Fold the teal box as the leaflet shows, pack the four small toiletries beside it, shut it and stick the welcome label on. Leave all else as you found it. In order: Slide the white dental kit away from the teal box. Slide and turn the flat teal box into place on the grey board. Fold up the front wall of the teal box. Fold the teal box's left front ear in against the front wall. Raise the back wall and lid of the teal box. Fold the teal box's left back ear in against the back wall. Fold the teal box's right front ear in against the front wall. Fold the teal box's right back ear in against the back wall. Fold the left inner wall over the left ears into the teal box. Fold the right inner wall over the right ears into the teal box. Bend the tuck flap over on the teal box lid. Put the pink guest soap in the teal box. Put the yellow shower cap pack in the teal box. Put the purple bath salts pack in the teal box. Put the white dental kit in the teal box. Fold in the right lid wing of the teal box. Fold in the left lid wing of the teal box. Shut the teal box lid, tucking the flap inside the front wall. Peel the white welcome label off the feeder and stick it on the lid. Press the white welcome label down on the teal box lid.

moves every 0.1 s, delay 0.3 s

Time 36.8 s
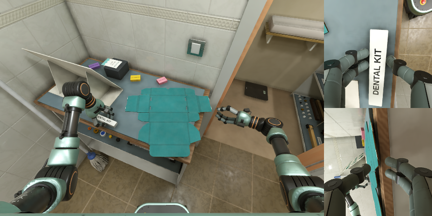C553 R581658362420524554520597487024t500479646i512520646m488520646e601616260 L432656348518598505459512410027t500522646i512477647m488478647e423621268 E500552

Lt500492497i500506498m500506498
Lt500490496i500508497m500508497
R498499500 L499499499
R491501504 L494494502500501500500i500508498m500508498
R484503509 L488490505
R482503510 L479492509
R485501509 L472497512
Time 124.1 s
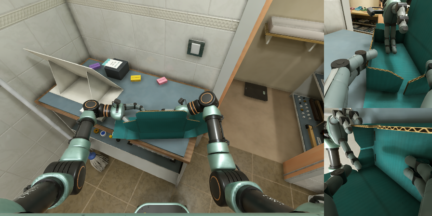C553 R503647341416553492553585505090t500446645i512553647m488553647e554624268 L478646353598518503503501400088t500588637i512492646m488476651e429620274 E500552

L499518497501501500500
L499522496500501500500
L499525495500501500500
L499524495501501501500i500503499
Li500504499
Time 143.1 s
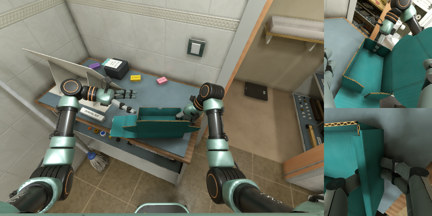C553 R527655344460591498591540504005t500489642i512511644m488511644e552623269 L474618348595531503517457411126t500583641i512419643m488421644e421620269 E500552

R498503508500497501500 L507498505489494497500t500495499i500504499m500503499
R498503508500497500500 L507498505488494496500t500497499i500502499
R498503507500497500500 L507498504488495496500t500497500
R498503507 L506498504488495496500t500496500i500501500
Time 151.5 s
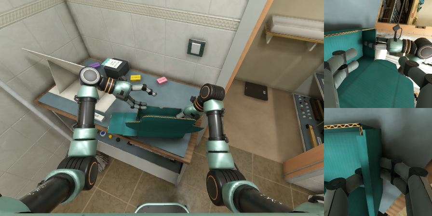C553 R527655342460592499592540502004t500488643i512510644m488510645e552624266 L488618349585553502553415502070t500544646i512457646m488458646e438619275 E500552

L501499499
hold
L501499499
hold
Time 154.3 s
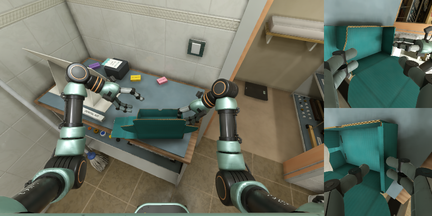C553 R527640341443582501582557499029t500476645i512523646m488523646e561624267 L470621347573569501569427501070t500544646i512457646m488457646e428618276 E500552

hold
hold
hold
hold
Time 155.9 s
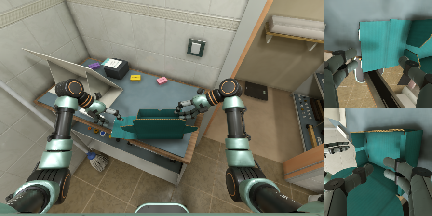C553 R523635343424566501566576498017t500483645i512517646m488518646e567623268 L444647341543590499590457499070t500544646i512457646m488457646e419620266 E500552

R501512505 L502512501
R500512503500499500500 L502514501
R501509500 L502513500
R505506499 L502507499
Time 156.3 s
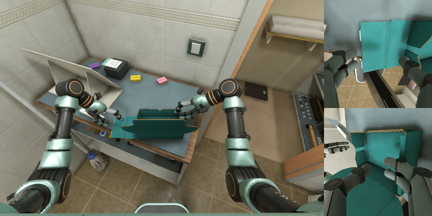C553 R523635344425566501566575499020t500481645i512518646m488518647e567623268 L444647341543590499590457499070t500544646i512457646m488457646e420621266 E500552

R508505499 L501502499
R507503499i500505502m500506501
Ri500507503m500508502
Ri500508503m500509502
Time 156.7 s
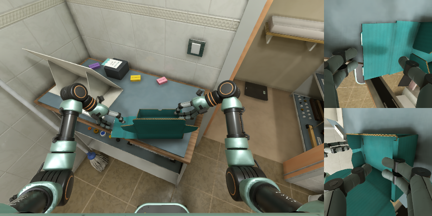C553 R524639346424566500566576500016t500481645i512514645m488513646e568623269 L445653342543590499590457499070t500544646i512457646m488457646e421622266 E500552

R501503499i500509503m500510502
Ri500510503m500511503
Ri500511503m500511503 Lm500499500
Ri500512503m500512503
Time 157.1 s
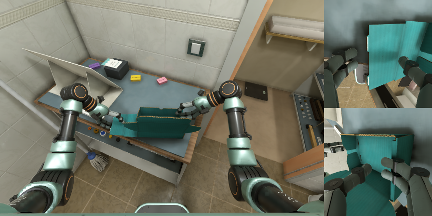C553 R525639346424566500566576500015t500481645i512513645m488513645e569623269 L445653342543590500590457499070t500544646i512457646m488458646e421622266 E500552

Ri500513503m500513503 L500500501i500499501
Ri500513503m500513503
Ri500514503m500513503
Rm500513503 L501500500
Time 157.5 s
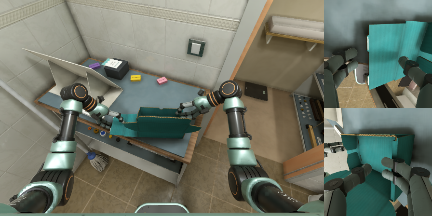C553 R525639346424566500566576500016t500481645i512514646m488514645e569623269 L445653342543590500590457499070t500544646i512457646m488458646e422622266 E500552

Ri500514503m500514504 Li500498500
L509500500
Rm500514504 L523500501i500498500
R500506499i500514504 L529491501501500498500i500499500
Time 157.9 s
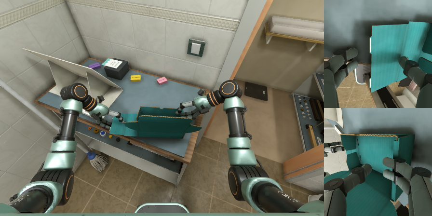C553 R525639346424566500566576500018t500481645i512516646m488516645e569623270 L445653343543591500591457500070t500544646i512458647m488457646e422621266 E500552

R497507499m500514503 L522474500502500496500
R496510499 L517462499503500494500i500501500
R495514499i500514503 L519460498505500492500
R497516499i500515503m500515504 L524465498504501490500i500502500
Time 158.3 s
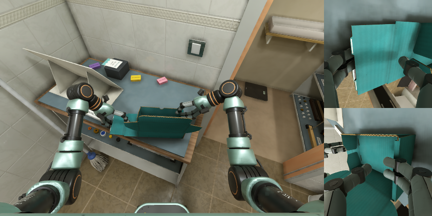C553 R525638346425566500566575500019t500481645i512517646m488517646e569623270 L451653343543590500590457499071t500544646i512456647m488457646e428623267 E500552

R498517499 L529471499503501489500m500502501
Ri500518504m500518505 L534476502500501488500i500503500
Ri500521505m500521505 L536483502497501488500m500502500
R498515500i500522505m500522505 L537490503496500489500
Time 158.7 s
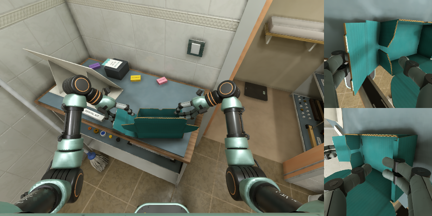C553 R523639347425566501566575501017t500481645i512514646m488514645e567623271 L460636343553585505585448496072t500544646i512455647m488456646e428622269 E500552

Ri500523505m500524505 L536498504495500491500i500502500
Ri500525505m500525505 L532506503495500494500m500501500
Ri500526505m500526505 L525515503497500496500
Ri500527505m500527505 L517516502
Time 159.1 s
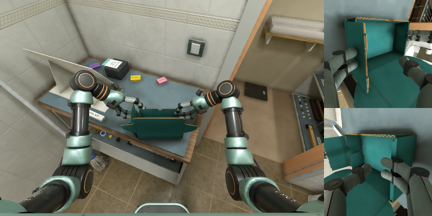C553 R523640347425566501566575501014t500481645i512512645m488512645e567623271 L475628343566575503575434497070t500544646i512457647m488457647e436622272 E500552

Ri500527505m500528505 L508509502
Ri500528504m500528505 Li500499500
Ri500529504m500529505
Ri500529504m500530505
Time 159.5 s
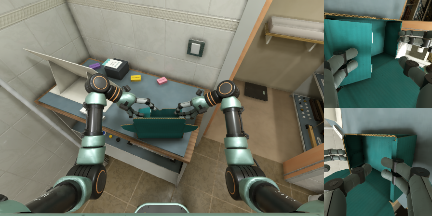C553 R523640347425566501566575501015t500481645i512513645m488513645e567623271 L486631343571571500571429500070t500544646i512458647m488457646e445623272 E500552

Ri500530504m500530505 L491499502t500492500i500508500m500509500
Ri500530504m500530504 L474495503t500488500i500512500m500512500
Ri500530504m500531504 L460492504499500500500i500512500m500512500
Ri500531504 L455492504t500488499i500512500m500512500
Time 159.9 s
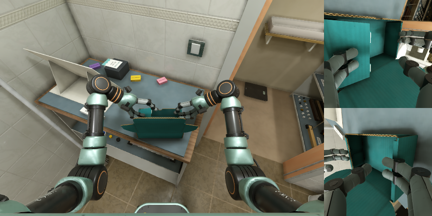C553 R523639347425566501566575501017t500481645i512515646m488515646e567623271 L487632343571571500571429499069t500544646i512458647m488459647e446623271 E500552

Rm500531504 L458494503t500489499i500505500m500505500
Ri500531503m500531504 L458495503500500501500t500494500i500505500m500505500
Rm500531504 L458498503t500495500i500503500m500503500
Rm500532504 L456501503t500495499i500506499m500506499
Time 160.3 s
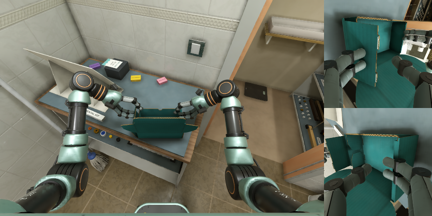C553 R523639347425566501566575501018t500481645i512516646m488516646e567623271 L473629344571571500571429500044t500532646i512471647m488471647e431621273 E500552

Ri500531503 L461512502499501499500t500498500i500502500m500502500
Ri500531503 L467528502499500496500
L486537503500500494500
Ri500531503m500532504 L508538503500500494500m500499500
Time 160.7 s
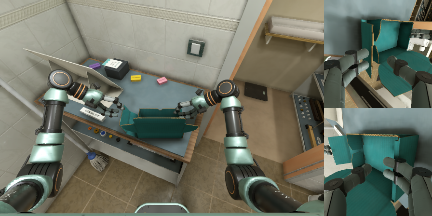C553 R523639347425566501566575501019t500481645i512517646m488517646e567623271 L452628344570571500571430500029t500523645i512478646m488478646e414617271 E500552

L528527502500500494500
L540507502500500495500
L544493502500500499500
L544491502500500503500
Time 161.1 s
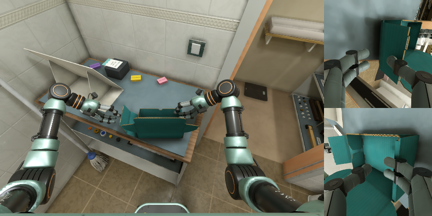C553 R523639347425567501567575501020t500481645i512518646m488517647e567623272 L449643344576564499564424500029t500524645i512478646m488477646e410617267 E500552

L539496502499500507500t500501500
L530504503499500513500
L521510503500500517500
L512514502500500518500
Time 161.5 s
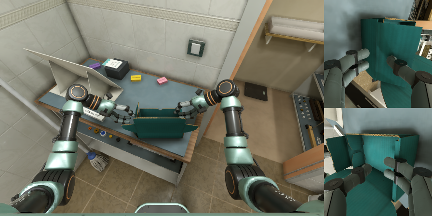C553 R523639347425566501566575501020t500481645i512518647m488518647e567623272 L465641344577563499563423499029t500523645i512478647m488477646e423622268 E500552

L507515502500500518500
L505518503500500518500
L503521503500500517500
L501524502499500515500
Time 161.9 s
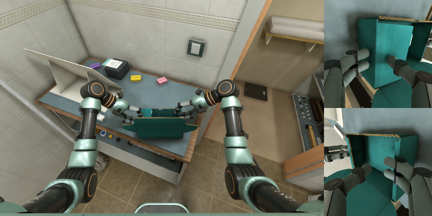C553 R523639347425566501566575501020t500481645i512518647m488518647e567623272 L474645344559581500581441499030t500524645i512478647m488477646e438624270 E500552

L499522501499500512500
L499514502
Rm500532503 Lt500497500
Ri500531504 Lt500496500
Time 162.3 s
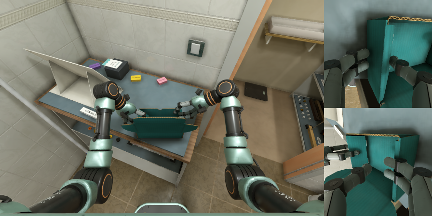C553 R523639347425566501566575501020t500481645i512518647m488518647e566623272 L474651344542591500591458499032t500527646i512478647m488477646e450624270 E500552

hold
Lt500497500i500501500m500501500
L500504502499500501500t500499499i500505500m500505500
L501505503499500503500
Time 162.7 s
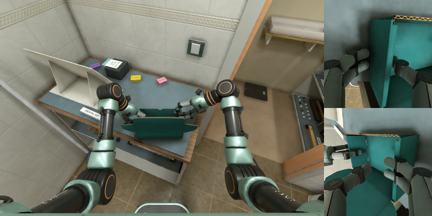C553 R523639347425566501566575501020t500481645i512518647m488518647e566623272 L474654344537593500593463499032t500526646i512478647m488477646e453624269 E500552

L501505503i500505500
Lt500499500i500505500m500505500
Ri500530503 L499504502i500505500
L498504502i500499500m500505500
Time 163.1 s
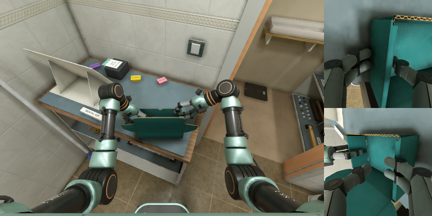C553 R523639347425566501566575501020t500481645i512518647m488518647e566623272 L475655344534594499594466500029t500527646i512481647m488481646e454623269 E500552

L497503503500500501500t500491497i500505498m500505498
L497503503500500502500t500478492i500513494m500512495
L499502502500500498500t500469486i500522490m500520490
L501501502499499491500t500469486i500520491m500520491
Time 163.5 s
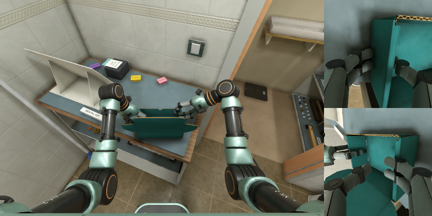C553 R523639347425566501566575501020t500481645i512518647m488518647e566623272 L474655344534594500594466500026t500528646i512484647m488485647e454624269 E500552

L501501502499500487500i500521490m500521490
L501501502500500485500
Rm500531503 L502501502500500489500
Ri500529502 Lt500477488i500521490m500521490
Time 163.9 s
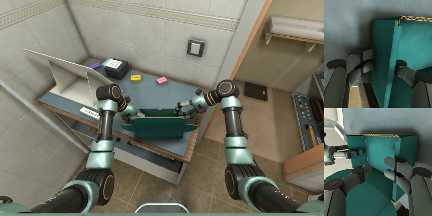C553 R523639347425566501566575501020t500481645i512518647m488518647e566623271 L474655344540592500592460500018t500522644i512487645m488487645e451624269 E500552

Lt500480490i500521490
hold
hold
L502500503
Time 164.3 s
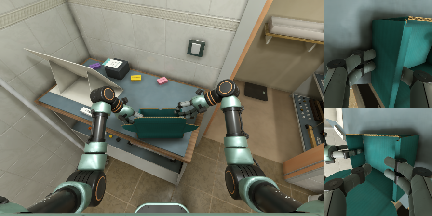C553 R523639347425567501567575501020t500481645i512518647m488518647e567623271 L474656344549587500587451500010t500516643i512489644m488489644e445625268 E500552

Rm500530504 L499501503
Ri500528503 L497503502500500498500
L496505502500500500500
L495506502499500501500
Rm500530503 L495507502499500502500
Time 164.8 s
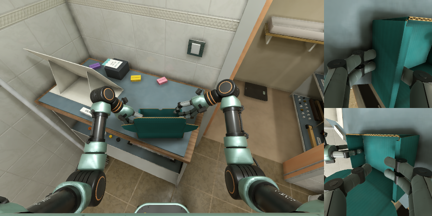C553 R523639347425566501566575501020t500481645i512518647m488518647e567623272 L473656344549587500587451500010t500516643i512489644m488489644e445625268 E500552

Li500517492m500516492
L496507501
hold
L496507501499500500500
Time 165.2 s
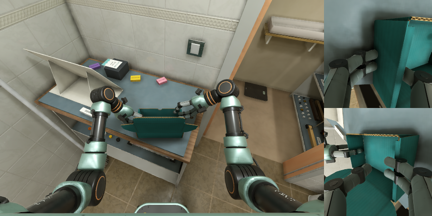C553 R522639348425566501566575502020t500481645i512518647m488518647e566623272 L472656344547588500588453500009t500518643i512492644m488492644e445625268 E500552

hold
Ri500527503
L497506501499500501500
L500503501499500507500
L502499501500500513500
L501499501501500512500t500475488i500517492m500516492
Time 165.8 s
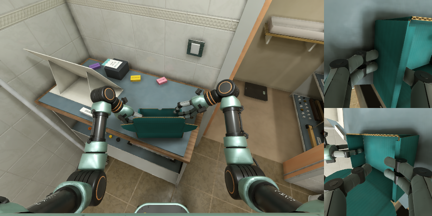C553 R522639348425566501566575502020t500481645i512518647m488518647e566623272 L472656344546589500589454500008t500518643i512493644m488493644e445625268 E500552

R501519498 L498501501502500508500
Rm500530503 L496504501500500505500t500477489i500518491m500517492
L494506502498500504500
Rm500529503
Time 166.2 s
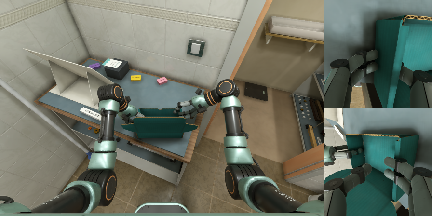C553 R523638347425566501566575501020t500481645i512518647m488518647e566623271 L473656344532595501595468499005t500516643i512494644m488494643e453624268 E500552

L495505501498500501500
Lt500475488i500515492m500514493
hold
Ri500527503
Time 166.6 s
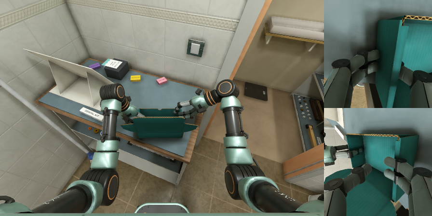C553 R522639347425566501566575502020t500481645i512518647m488518647e566623272 L472656344528596501596472499004t500517643i512495643m488495643e455624269 E500552

L496505501t500479491i500512494m500511495
L499502502500500499500t500492497i500505498m500504498
Ri500526503 L503499502499500497500t500501500i500499500m500499500
L504498502499500496500t500502500i500498500m500498500
L504497501500500495500t500504500i500498499m500498499
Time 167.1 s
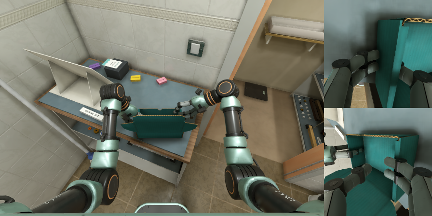C553 R522639347425566501566575502020t500481645i512518647m488518647e566623272 L472656344528596500596472499004t500517643i512495643m488495643e455623269 E500552

L503485501501500492500t500504500i500498499m500498499
L501472502501500489500t500507501i500489501m500489501
L499471502500500487500t500504501i500486501m500486501
L497478502499500486500t500501502i500487502m500486502
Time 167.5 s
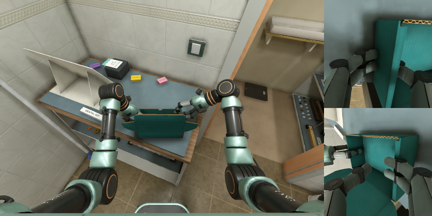C553 R523638347425566501566575501020t500481645i512518647m488518647e567623271 L473655344532595499595468500010t500518644i512491645m488492645e454623269 E500552

L498482504499500485500t500500501i500494501m500494501
L501483506499500485500
L504482508499500485500
L507482509499500485500
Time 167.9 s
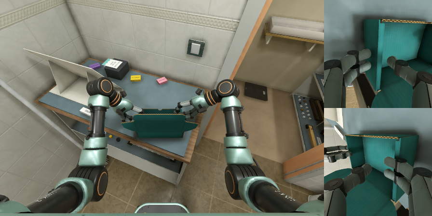C553 R523639347425566501566575501020t500481645i512518647m488518647e566623271 L473645344547588500588453499027t500524644i512480645m488481645e445623271 E500552

L509498508500500487500
L510517506500500489500
L508521504500500493500
Ri500525503 L504517503500500497500m500499501
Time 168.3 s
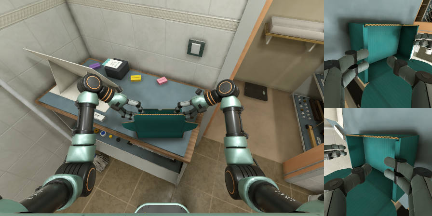C553 R523639347425566501566575501020t500481645i512518647m488518647e567623271 L475635346567574499574433500030t500524645i512477646m488477646e436621273 E500552

L505518502i500494503m500494503
L507520502i500490504m500490504
L508519502i500486505m500486505
L509516502i500482507m500481507
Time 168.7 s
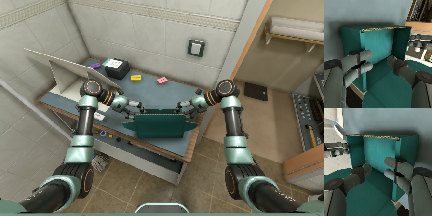C553 R523639348425567501567575502021t500481645i512519647m488518647e567623272 L477640348575566500566425499022t500524645i512485643m488485643e435622273 E500552

Ri500523503m500527503 L508505502i500478508m500478508
L507493502i500475508m500475508
Ri500523503 L503485502501502499500i500476506m500475506
Ri500523504 L497481502505505499500i500481503m500480503
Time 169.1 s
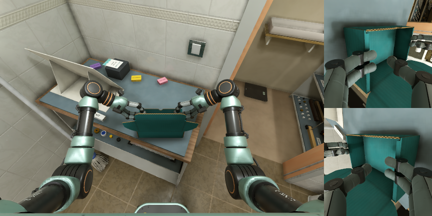C552 R523639348426567502567574502021t500481645i512519647m488519647e567623273 L477641348574567501567426499017t500524645i512490642m488490641e435622273 E500552

Rm500528503 L491483501509508499500i500491501m500489501
Ri500524504 L489488500511509498500i500507498m500506499
L489492500511510499500i500512497m500513497
L488493501511510499500i500512497m500513497
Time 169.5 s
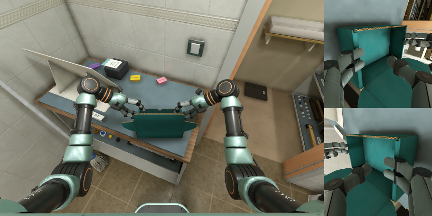C553 R523639347425566501566575501019t500481646i512517647m488517647e566623271 L476634347575566500566425495041t500524645i512466650m488466649e433621273 E500552

Rm500529503 L489493501511510499500m500508498
L490493501511510500500
L493496501507506500500
Ri500525503 L498499501502502500500i500501500
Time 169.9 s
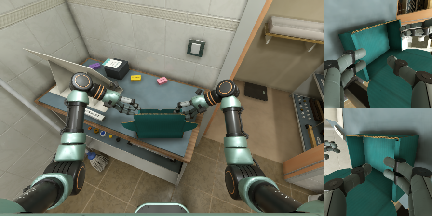C553 R523639347425566501566575501019t500481646i512517647m488517647e567623271 L472630347576565500563426475035t500524645i512472648m488471648e428620273 E500552

hold
Rm500530503
hold
hold
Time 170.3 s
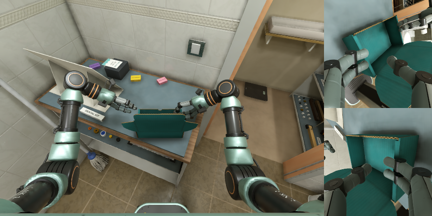C553 R523639347425566501566575501019t500481646i512517647m488517646e567623271 L468627346576565500559430460031t500524645i512476646m488476647e425619273 E500552

L501502503
hold
L501502503
Rm500531503
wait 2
Ri500526503 L501495495506504497500t500496500i500505500m500505500
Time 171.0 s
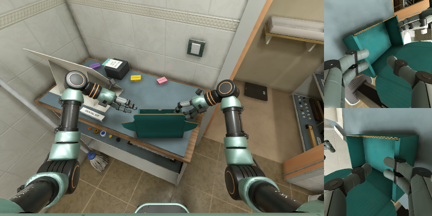C553 R523639347425566501566575501019t500481646i512517647m488517646e567623271 L468628347576565500559430460030t500524645i512477646m488476647e425619274 E500552

L501489489511507494500
L500486487514508493500t500496500m500505500
L500486487514508493500t500493498i500505498m500505498
Rm500532504 L500487487513508492500t500499500i500501500m500501500
L501487488513509492500t500495499i500504499m500504499
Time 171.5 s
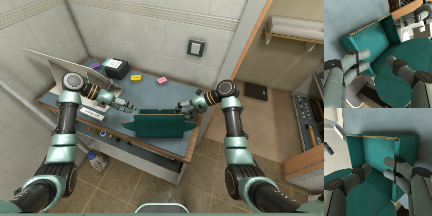C553 R523639347425566501566575501019t500481646i512517647m488517646e566623271 L468626345578562501555431453027t500522645i512479647m488478647e423620271 E500552

L501487488513508493500t500502501i500498501m500498501
Rm500532503 L501487488513508493500i500499501m500499501
L501487488513508493500
L501486487514508492500
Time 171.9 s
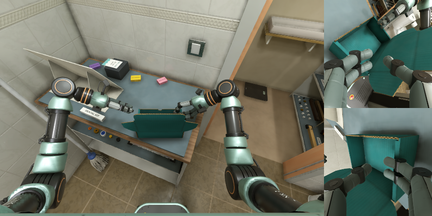C553 R523639347425566501566575501020t500481646i512518647m488517647e567623271 L468619338585552503539439431017t500517645i512483646m488483646e416621265 E500552

L501486486514508492500
L501487484512508493500
Ri500526502 L505489476508506495500
L512491470504503497500
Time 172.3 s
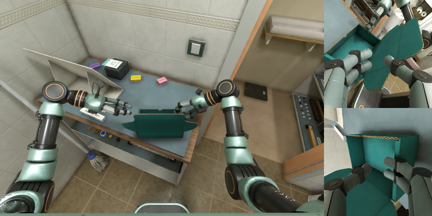C553 R523639347425566501566575501020t500481646i512518647m488517647e567623271 L469613333590543502526450418020t500519645i512482647m488482647e409620259 E500552

L526495480
L538498494497499500500
Ri500525503 L529500504490497500500
L511502507485495500500
